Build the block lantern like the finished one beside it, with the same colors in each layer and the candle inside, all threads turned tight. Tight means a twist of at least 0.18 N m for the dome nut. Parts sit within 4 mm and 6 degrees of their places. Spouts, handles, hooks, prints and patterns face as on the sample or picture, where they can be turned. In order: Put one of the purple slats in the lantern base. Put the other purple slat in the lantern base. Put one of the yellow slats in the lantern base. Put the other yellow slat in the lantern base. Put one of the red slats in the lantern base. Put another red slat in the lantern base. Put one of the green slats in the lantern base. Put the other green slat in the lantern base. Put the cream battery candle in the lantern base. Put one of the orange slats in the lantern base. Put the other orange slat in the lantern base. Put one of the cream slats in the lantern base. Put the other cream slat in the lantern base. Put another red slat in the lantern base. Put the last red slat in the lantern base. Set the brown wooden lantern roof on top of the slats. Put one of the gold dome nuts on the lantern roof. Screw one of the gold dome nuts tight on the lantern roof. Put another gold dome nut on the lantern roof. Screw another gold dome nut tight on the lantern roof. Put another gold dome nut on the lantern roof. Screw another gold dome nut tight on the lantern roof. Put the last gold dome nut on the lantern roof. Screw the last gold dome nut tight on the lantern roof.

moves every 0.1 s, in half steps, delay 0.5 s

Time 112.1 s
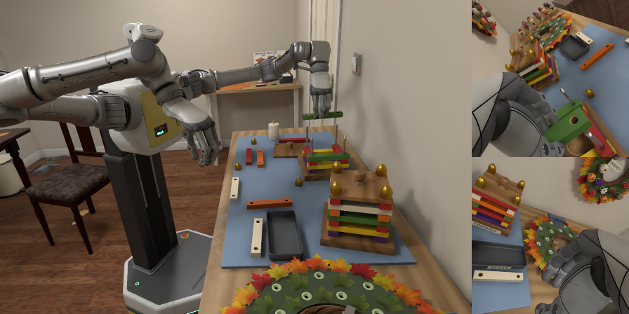C525 R474577414500600500579500438030t515527634i525573635m507574635r489574632e370531403 L567588518500600500506500600019t516468634i525433636m506433635r489434631e534562618

L498520501t500478493
L499522503t500478493
L499532503t500478493i499512496
L499552503t500478493e499522503
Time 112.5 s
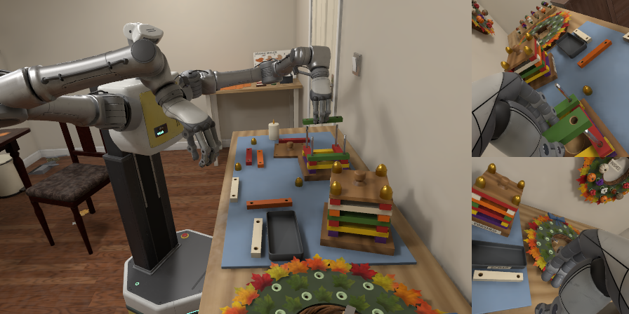C525 R474577414500600500579500438030t515527634i525573635m507574635r489574632e370531403 L567594518500600501507499600019t516468634i525433636m506433635r489434631e534564618

L499566503t500478493e498528505
L499568503t500478492
L498558501t500478492
L498540501t500478493
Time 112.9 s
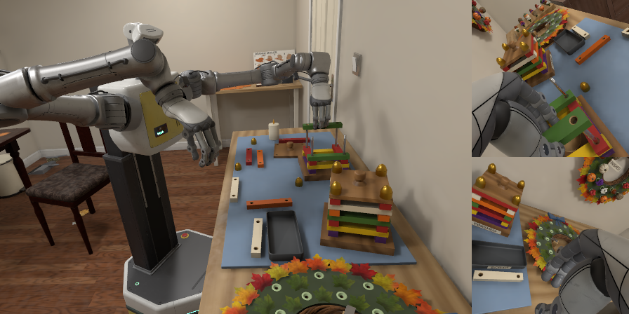C525 R474577414500600500579500438030t515527634i525573635m507574635r489574632e370531403 L567600518500600501507499600019t516468634i525433636m506433635r489434631e534568619

L498524501t500483495i499509497m500503499r500503499
Lt500494499i500503499m500501500r500501500
Lt500501500i500499500m500499500r500499500
L499500503
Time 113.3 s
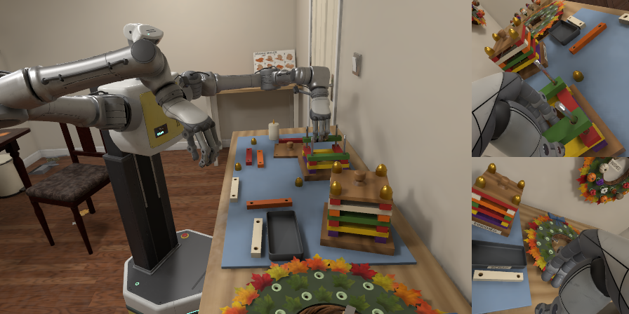C525 R474577414500600500579500438030t515527634i525573635m507574635r489574632e370531403 L567613518500600501507499600019t516468634i525433636m506433635r489434631e534573620

Li500499500m500499500r500499500
Lt500500499i500499500m500499500r500499500
Lt500502500i500497500m500497500r500497500
Lt499504500i500496500m500496500r500496500
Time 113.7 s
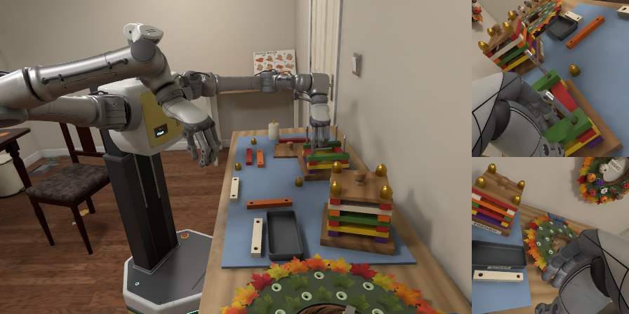C525 R474577414500600500579500438030t515527634i525573635m507574635r489574632e370531403 L567617518500600500507500600022t515470634i525432636m506432635r489433631e533576621

Lr500496500
Lt500501500i500497500m500498500r500496500
Lt500499500
Lm500499500
Li499500499
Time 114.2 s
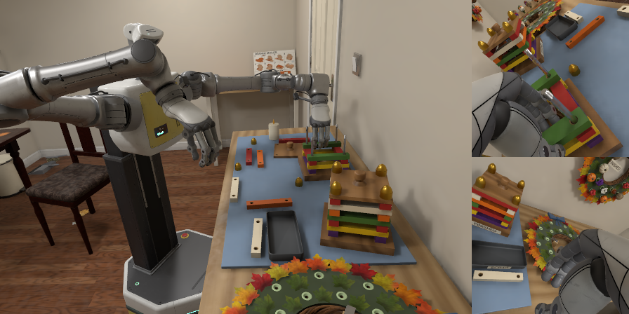C525 R474577414500600500579500438030t515527634i525573635m507574635r489574632e370531403 L567618518500600501507499600025t515471634i525430636m506430635r489431631e533576621

hold
hold
L496482501
L496464501t500502500i500498500m500498500r500498500
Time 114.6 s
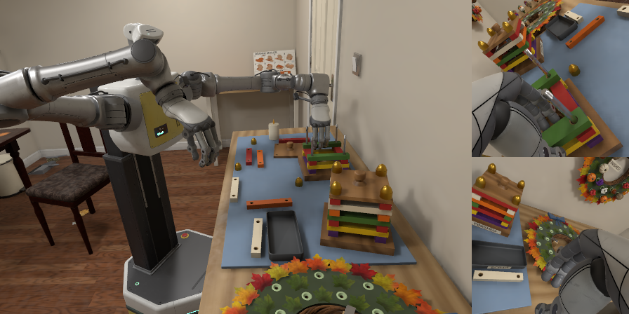C525 R474577414500600500579500438030t515527634i525573635m507574635r489574632e370531403 L567618518500600501507499600031t515473634i525426636m506427635r489426631e533576621

L498438501t499506500i500494500m500494500r500494500
L499416503t499509500i500491500m500491500r500491500
L496398508t498510500i500490500m500490500r500490500
Re506498498 L493394515t498510500i500490501m500489500r500490500e500446500
L480410544t499507500m500493500r500493500e492452526
L466436572e481464558
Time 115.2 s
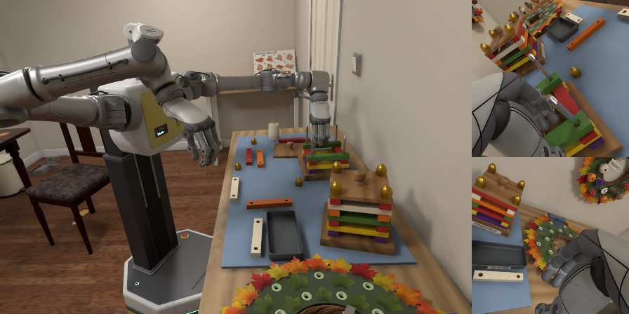C525 R474577414500600500579500438030t515527634i525573635m507574635r489574632e370531403 L567613518500600500507500600033t515474634i525425635m506425635r489424631e534573620

L458468594e466476587
L455494604498498501500
L455512604
L454522602
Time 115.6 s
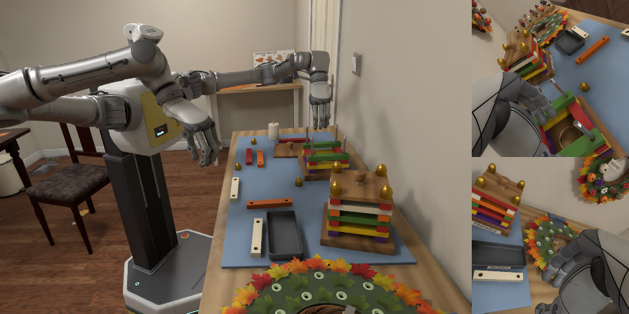C525 R474577414500600500579500438030t515527634i525573635m507574635r489574632e370531403 L567594519500600500507500600055t513484634i525413635m507413635r489413632e534565620

L453530600
L453536600501498502500
L455540599
L454544597
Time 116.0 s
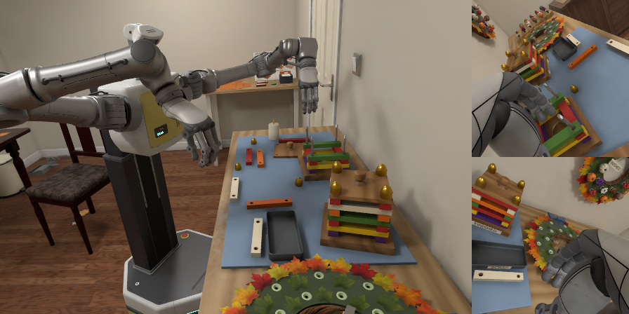C525 R474576415500600500579500438030t515527634i525573635m507574635r489574632e370532403 L557586540501600499506501600062t512488634i525410636m507410635r489410631e523558644

L456546595
L457548592503498501500
L460546585
L465544574
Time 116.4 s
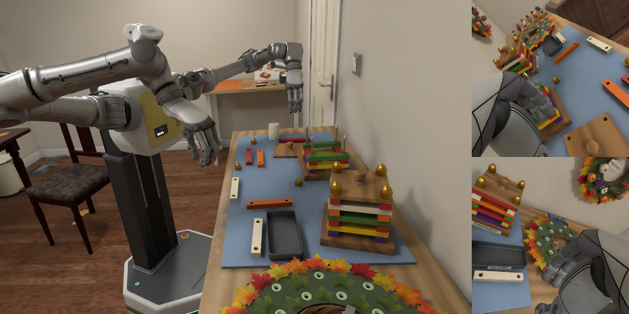C525 R474577415500600500579500438030t515527634i525573635m507574635r489574632e370532403 L548593561501600499505501600062t512488634i525410636m507410635r489410631e506552664

L475534554
L484526533
L491514516
hold
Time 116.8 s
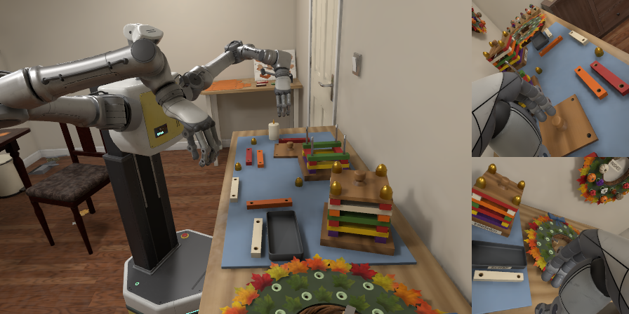C525 R474576415500600500579500438030t515527634i525573635m507574635r489574632e370532403 L539603581501600500504500600062t512488634i525410636m507410635r489409631e487538674

hold
hold
L498508501
L496520501
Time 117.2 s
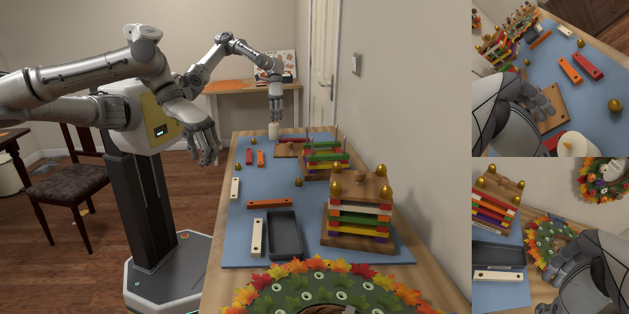C525 R474576415500600500579500438030t515527634i525573635m507574635r489574632e370532403 L534610590501600500504500600062t512488634i525410636m507410635r489409631e481532675

L496526501
L496526501
L496524501
L496524501t501496500m500502500r500502500
L497522499t501493500i500503499m500505500r500505500
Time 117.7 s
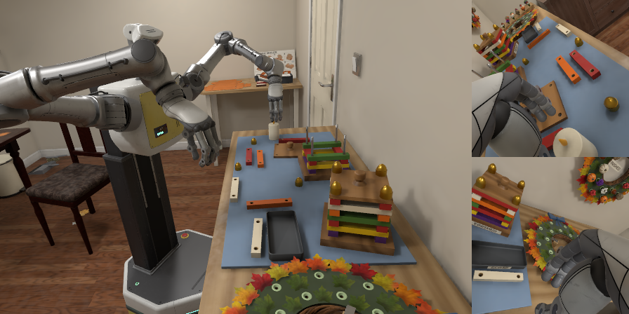C525 R474576415500600500579500438030t515527634i525573635m507574635r489574632e370532403 L534611591500600500504500600062t512488634i525410636m507410635r489409631e481532675

L497520499m500505500r500505500
L498512501t501496500i500504500m500505500r500505500
Lt501496500i500505500m500505500r500505500
Lt500501500i500505500m500505500r500505500
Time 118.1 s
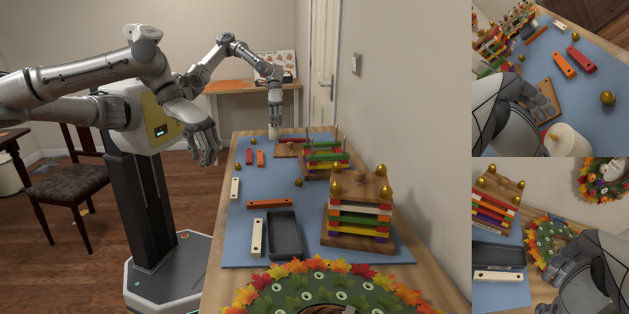C525 R474577415500600500579500438030t515527634i525573635m507574635r489574632e370532403 L534617591500600500504500600062t512488634i525410636m507410635r489409631e482534675

Li500505500m500505500r500505500
Li500505500m500500499r500505500
Li500505500m500498500r500505500
Li500505500m500498500r500505500
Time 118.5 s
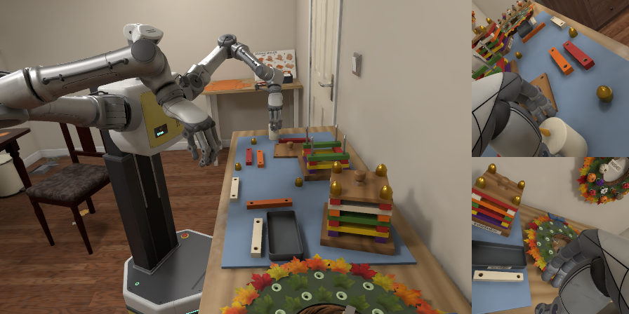C525 R474576415500600500579500438030t515527634i525573635m507574635r489574632e370532403 L534621591500600500504500600052t513482634i525414635m507416635r489415632e484536675

Lt500494500i500501500m500502500r500502500
L498496501t501487498i500504499m500505499
L498484501t501481497i499507498m500506499
L499468498500498500500t501483497i499510498
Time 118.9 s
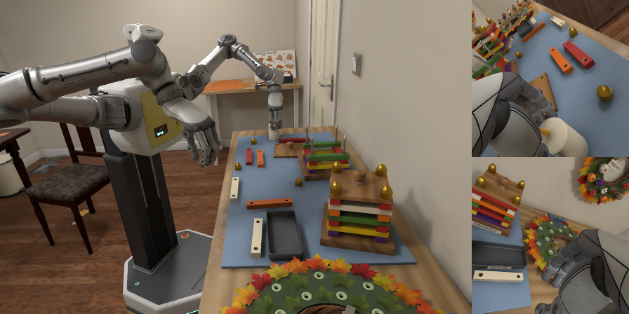C525 R474577415500600500579500438030t515527634i525573635m507574635r489574632e370532403 L534621591500600500504500600048t513483634i525421635m506419635r489422632e484536675

L505450483500492500500t501483497i499512498m500507499r500501500
L511436466500486500500t501483497r500502500
L521432446500476500500t501483497
L527436435500466500500t501483497
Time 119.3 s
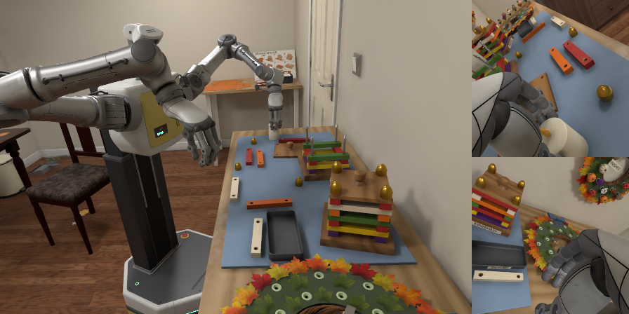C525 R474576415500600500579500438030t515527634i525573635m507574635r489574632e370532403 L534621591500600500504500600045t513481634i525421636m506420635r489426632e484535675

L530444432498462501500t501483497
L529450432498464501500t501483497e554542485
L525456434499464498500t501482497e561546476
L526458435499462498500t501482497
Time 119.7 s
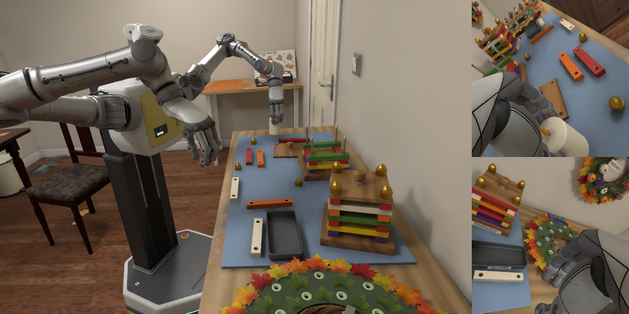C525 R474576415500600500579500438030t515527634i525573635m507574635r489574632e370532403 L535612588500600500499500600043t514480634i525422636m507420636r489426632e483534675

L526462437497462499500t501482496
L526464437497462499500t501482496
L524468438499464498500t501483496
L522468439499464498500t501483497
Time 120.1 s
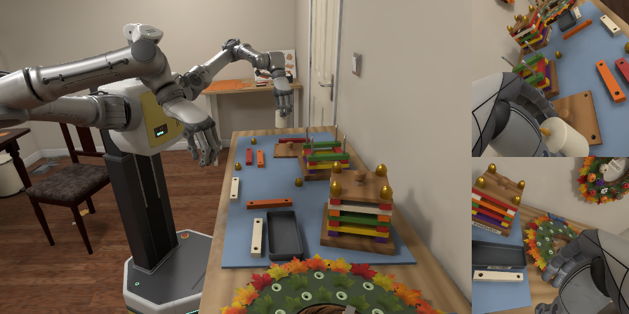C525 R474576415500600500579500438030t515527634i525573635m507574635r489574632e370531403 L542600573499600501473499596043t514480634i525422636m507421636r489427631e492542673

L522470439499462498500t501483497
L524470438499462498500t501483497
L526472437502464499500t501483497
L524474438502464499500t501483497
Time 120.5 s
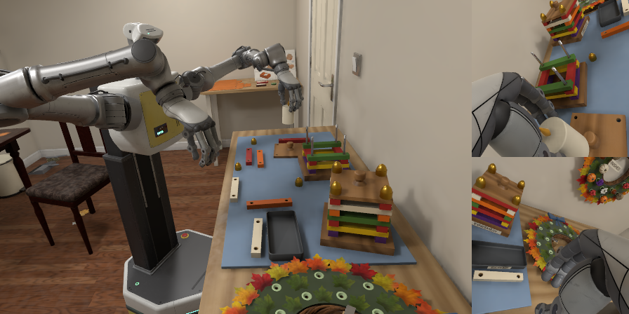C525 R474577415500600499579500438030t515527634i525573635m507574635r489574632e370531403 L548591559499600500448500585043t514480634i525422636m507420636r489427631e506552664

L526474435500464500500t501483497
L527474433499464498500t501483497
L526476431499464498500t501483497
L528478430502464499500t501483497
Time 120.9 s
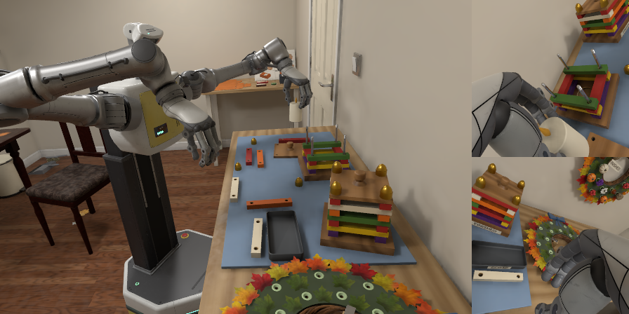C525 R474577415500600499579500438030t515527634i525573635m507574635r489574632e370531403 L554584544500600500424500565043t514480634i525422636m507421636r489427631e524558644

L532482425502464499500t501483497
L535486419499464498500t501483497e516482386
L533496420499466498500t501483497e507470395
L530506430501472497500t501483497e501474408
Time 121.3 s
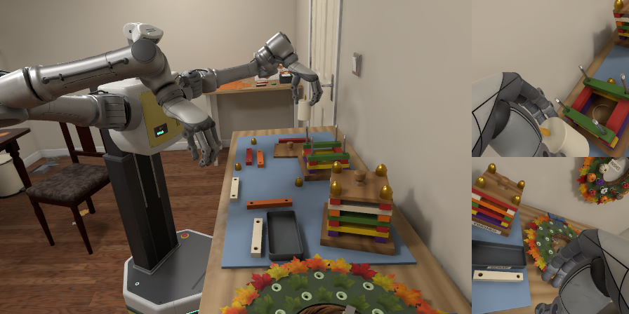C525 R474577414500600499579500438030t515527634i525573635m507574635r489574632e370531403 L561579530500600500409500542043t514480634i525422636m507421636r489427631e533558623

L520516456499484498500t501483497e500492441
L510524480500492500500t501483497
L503518497t501483497m500507498
Lt501483497
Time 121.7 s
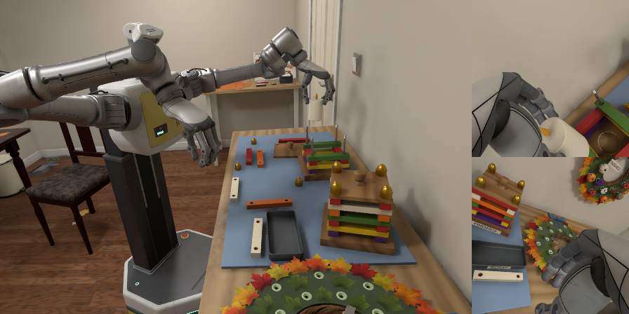C525 R474577414500600500579500438030t515527634i525573635m507574635r489574632e370531403 L567575515499600500402500519043t514480634i525422636m507421636r489427631e536555604

Lt501483497
Lt501483497
Lt501483497
Lt501483497
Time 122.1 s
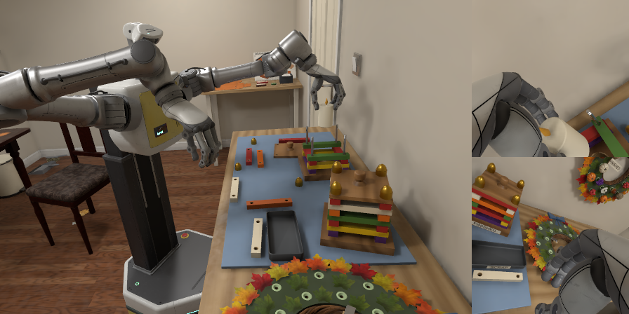C525 R474577414500600500579500438030t515527634i525573635m507574635r489574632e370531403 L572578503500600500400500504043t514480634i525422636m507421636r489427631e536552591

L500498506t501483497
L500498506t501483497
Lt501483497
Lt501483497
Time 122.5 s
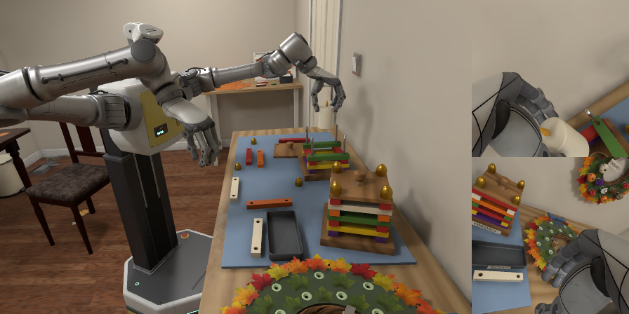C525 R474577414500600500579500438030t515527634i525573635m507574635r489574632e370531403 L572579503500600500400500504043t514480634i525422636m507421635r489427631e536553591

Lt501483497
Lt500483497
L499506504t500483497
L498518505t500483497
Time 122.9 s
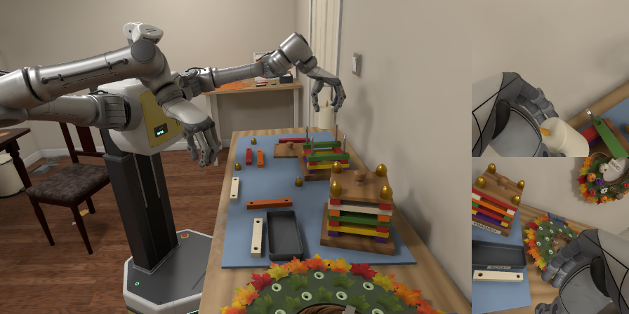C525 R474577414500600500579500438030t515527634i525573635m507574635r489574632e370531403 L572579504500600500400500504043t514480634i525422636m507421635r489427631e536553591

L498536507t500483497
L498556505t500483497
L499574504t500483497
L499590503t500483497
L499594503t500483497e502550506
Re506504498 L499588503t500483497e500544506
L499570504t500483497
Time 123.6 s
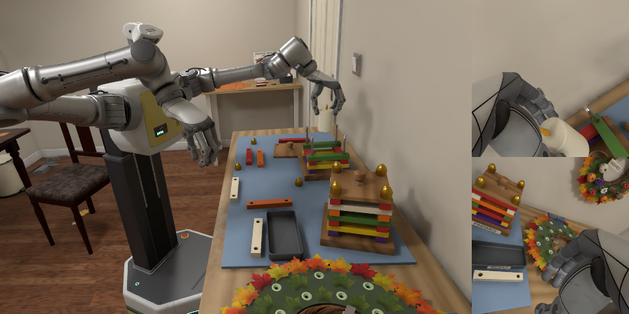C525 R474577414500600500579500438030t515527634i525573635m507574635r489574632e370531403 L572583504500600500400500504043t514480634i525422636m507421635r489427631e537555592

L497552503t500483497
L497536503t500483497
L499522503t500483497
L499514503t500483497
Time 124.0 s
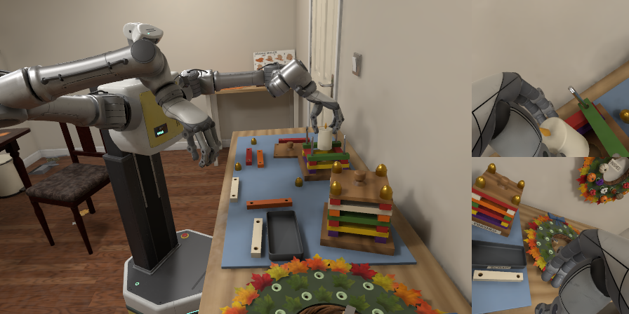C525 R474577414500600500579500438030t515527634i525573635m507574635r489574632e370531403 L572604504500600501400500504043t514480634i525422636m507421635r489427631e537568594

L499512503t500483497
L499510503t500491499i499506499m500503499
Lt500499500i500501500m500501500
L499500503t500501500i500499500m500499500r500499500
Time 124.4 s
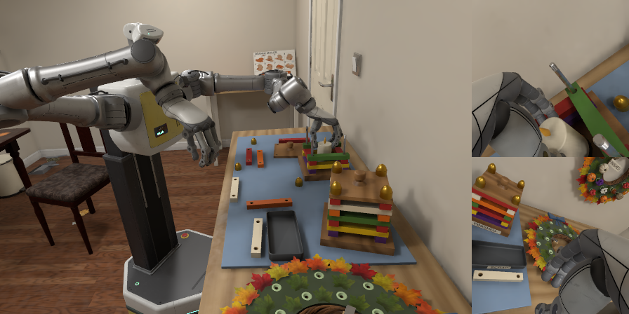C525 R474577414500600500579500438030t515527634i525573635m507574635r489574632e370531403 L572615504500600500400500504043t514480634i525422636m507421635r489427631e537572595

Li500499500m500499500
Li500499500m500498500r500498500
Lt500501500i500498500r500498500
Lt499504500i500495500m500495500r500495500
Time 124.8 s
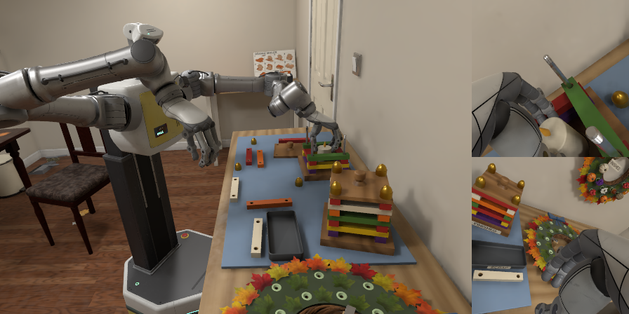C525 R474577414500600500579500438030t515527634i525573635m507574635r489574632e370531403 L572618504500600500400500504044t513481634i525422636m507421635r489427631e537574595

Lt499507500i500491500m500493500r500489500
Lt499505500m500494500r500487500
Lt500501500
hold
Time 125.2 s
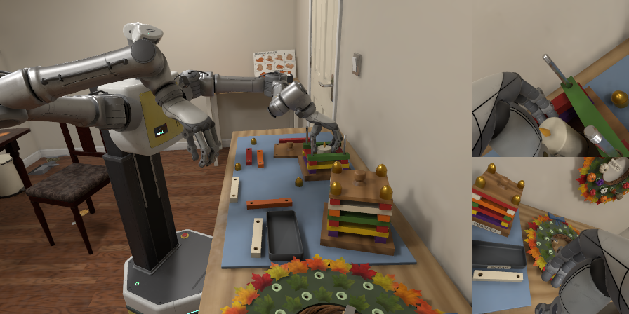C525 R474577414500600500579500438030t515527634i525573635m507574635r489574632e370531403 L572618504500600500400500504048t513483634i525420636m507419636r489425632e537574595

hold
hold
hold
R509500512t500499500i500502500m500501500r500502500 L499484503
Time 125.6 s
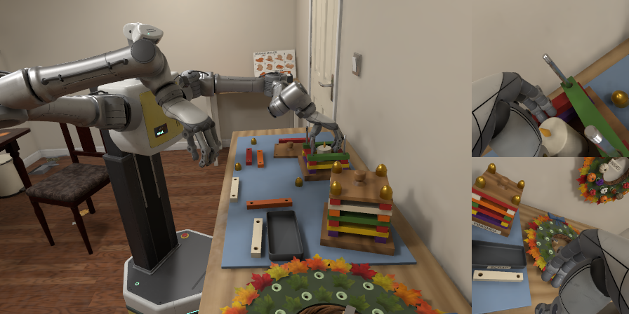C525 R474577414500600500579500438030t515527634i525573635m507574635r489574632e370531403 L572618504500600500400500504061t512488634i525411636m507412636r489413632e537574595

R520506520500504500500 L499464503
R538520533500512500500m500501500 L499438503
R550536544500520500500e592492494 L499418504e502452495
R561548550500528500500e614492499 L500400506e501442496
R563552551500534500500 L498392513500502500500e499444498
R561554552498536501500 L495396534500506500500e497446522
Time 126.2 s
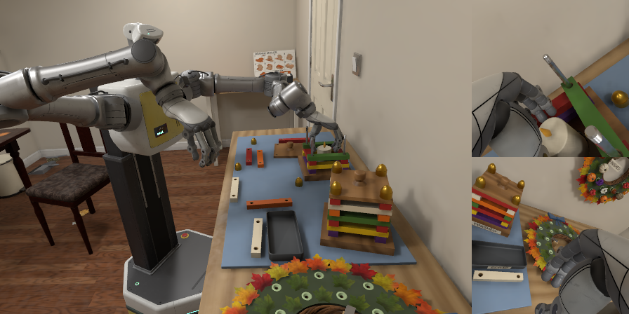C525 R474577415500600500579500438030t515527634i525574635m507574635r489575632e371531403 L572617504500600500400500504060t512487634i525411636m507411636r489411632e537574595

R557552552498536501500 L493408558500508500500e495452551
R554552550499536498500 L491426582500508500500
R553552547499536498500 L489444598500510500500
R552556545498538501500 L488460607500510500500
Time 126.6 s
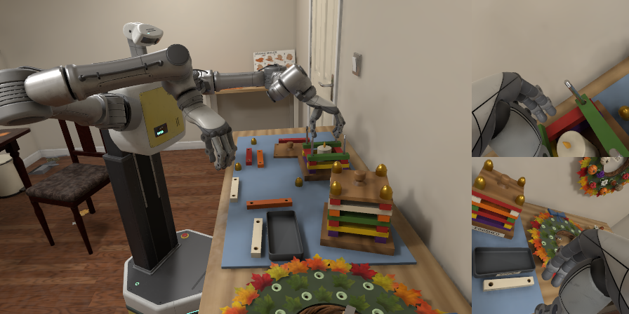C525 R486586424500600500567500426032t515527634i525575635m507575635r489576632e395530403 L572598505500600500400500504061t512487634i525411636m507411636r489411632e537562595

R552560545500538500500 L488472608501510502500
R554566544499536498500 L489482610501512502500
R551570541499534498500 L487490611501512502500e454490614
R543568537500530500500 L485496612501512502500e445486612
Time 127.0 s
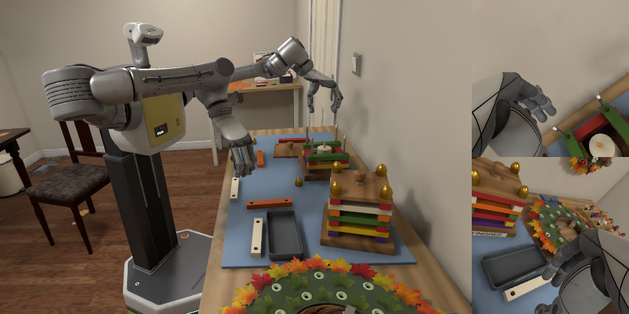C525 R499598434500600500544500410032t515527634i525575635m507575635r489576632e421533408 L571580518501600500401501510061t512487634i525411636m507411636r489411632e535553610

R534564530500524500500 L485498612501510502500e435482609
R519552517499516498500 L485500612500510500500
R506536506499508498500 L486504607500510500500
R500518500 L486504601501508502500
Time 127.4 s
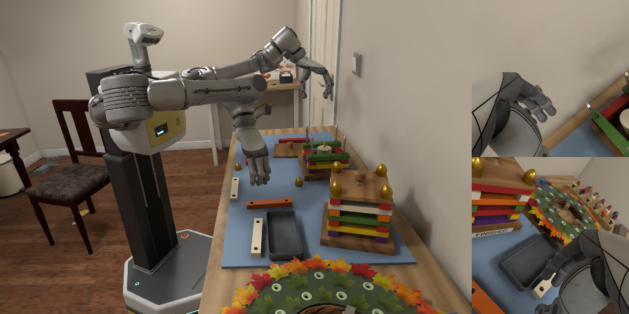C525 R511612444500600500518500402032t515527634i525575635m507575635r489576632e443542418 L569575541501600500402501519061t512487634i525411636m507411636r489411632e527550635

L487506588501506502500
L492506565
L494504543502502499500
L497500520
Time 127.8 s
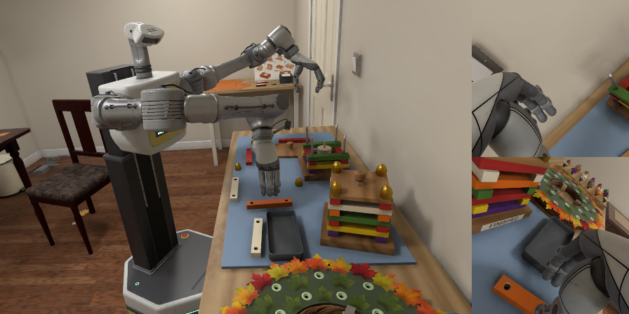C525 R518625449499600500502500400032t515527634i525575635m507575635r489576632e453550424 L566575566501600499404501527061t512487634i525411636m507411636r489411632e510546658

hold
hold
hold
hold
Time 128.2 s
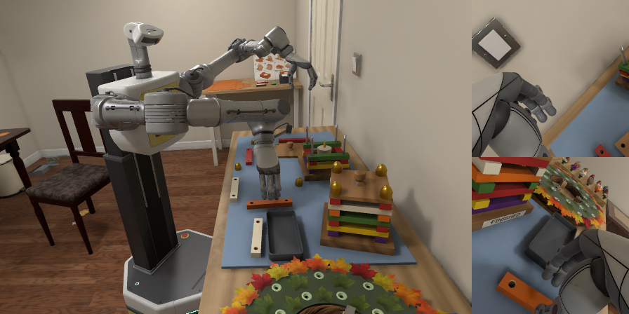C525 R518626449500600500501500400032t515527634i525575635m507575635r489576632e453550424 L564577583500600500405500530061t512487634i525411636m507411636r489411632e496540669

hold
L495498498
L494498496
hold
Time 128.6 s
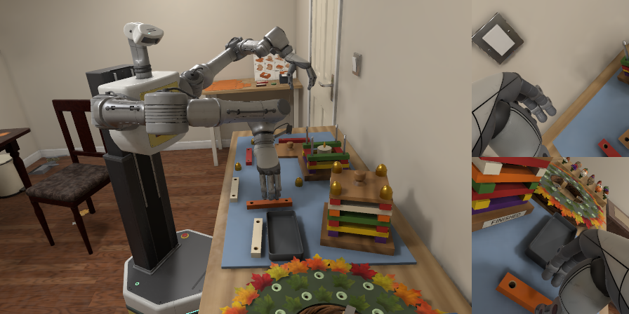C525 R518626449500600500501500400032t515527634i525575635m507575635r489576632e453550424 L564577585500600500405500531061t512487634i525411636m507411636r489411632e495539670

hold
R498500501
R498510501500498500500
R497522499500496500500
R497528499
R497528499t500501500i500498500m500498500r500497500
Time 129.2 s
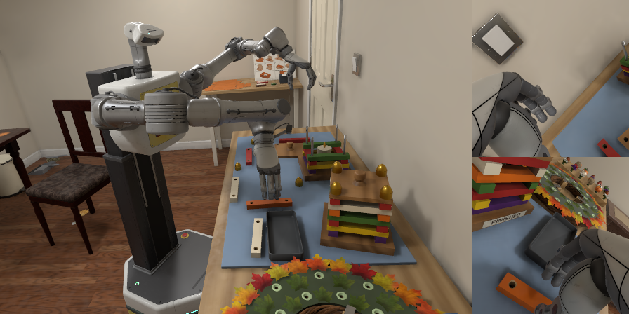C525 R518626449500600500501500400032t515527634i525575635m507575635r489576632e453550424 L564577584500600500405500531061t512487634i525411636m507411636r489411632e495540670

R496526499t501504500i500495500m500495500r500494500
R496522499m500495500r500494500
R497512499t501504500i500495500m500494500r500494500
Ri500495500m500494500r500494500
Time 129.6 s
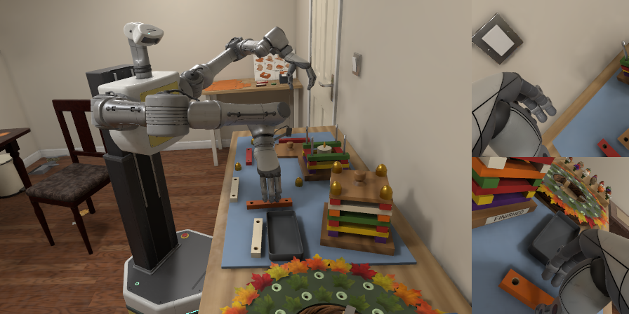C525 R518629449499600500503500400032t515527634i525575635m507575635r489576632e453552424 L564577584500600500405500531061t512487634i525411636m507411636r489411632e496540670

Rt500500501i500495500m500494500r500494500
Rt500502499i499498499m500499499r500497499
Rt501512497i499496498m500498498r500498499
Rt502521494i499492497m500497498r500498499
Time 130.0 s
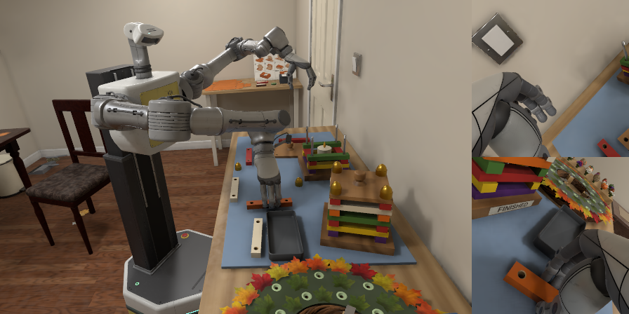C525 R518635449499600500503500400024t515530634i525570635m507570636r489570632e454555424 L564577584500600500405500531061t512487634i525411636m507411636r489411632e496540670

R496496501t502522493i499490497m499495498
R496484501t502521494i499489497m499494498r500497499
R498468501499498498500t502521494
R506448511500490500500t502520494
